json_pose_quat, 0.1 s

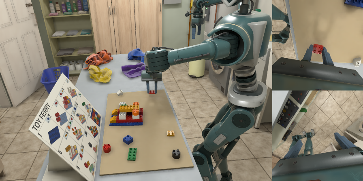R 346 -333 249, 0 0 -100, 0 -100 0, 110. L 412 221 52, 0 -1 -100, 91 42 0, 31. Base. Camera -108 1189 644, 48 -74 -47, -85 -52 -5
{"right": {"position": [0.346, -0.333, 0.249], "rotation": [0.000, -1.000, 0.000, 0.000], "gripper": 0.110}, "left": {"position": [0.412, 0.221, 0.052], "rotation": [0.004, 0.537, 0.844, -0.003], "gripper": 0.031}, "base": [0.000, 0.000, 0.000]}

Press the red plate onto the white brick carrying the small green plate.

{"left": {"position": [0.415, 0.268, 0.070], "rotation": [0.002, 0.532, 0.847, -0.004], "gripper": 0.021}}
